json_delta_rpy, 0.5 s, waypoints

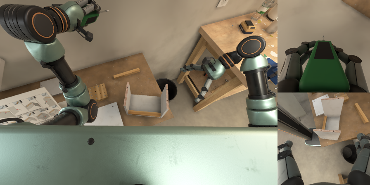R 381 -232 313, -19 63 -75, 98 12 -15, 126, tips 0 -90 136, 12 89 137, -12 90 137. L 554 180 521, 87 -23 -44, -17 68 -71, 35, tips 0 26 145, 12 -26 146, -12 -26 146. Base. Camera 115 0 786, 42 0 -91, 1 -100 0

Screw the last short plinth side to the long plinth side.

{"right": {"position": {"x": 0.0, "y": 0.5, "z": 0.1}, "thumb": {"thumb_x": 0.0, "thumb_y": -0.4, "thumb_z": -0.6}, "index": {"index_x": 0.0, "index_y": 0.4, "index_z": -0.3}, "middle": {"middle_x": 0.0, "middle_y": -0.1, "middle_z": 0.1}}, "left": {"position": {"x": -0.7, "y": 0.5, "z": 0.7}, "rotation": {"roll": 0.1, "pitch": 0.1, "yaw": 0.0}, "grip": 0.16, "thumb": {"thumb_x": 0.0, "thumb_y": -42.1, "thumb_z": -23.1}, "index": {"index_x": 0.0, "index_y": 31.8, "index_z": -12.1}, "middle": {"middle_x": 0.0, "middle_y": 36.9, "middle_z": -18.9}}, "base": {"forward": -11.2, "left": -22.5, "turn_left": 4.5}}
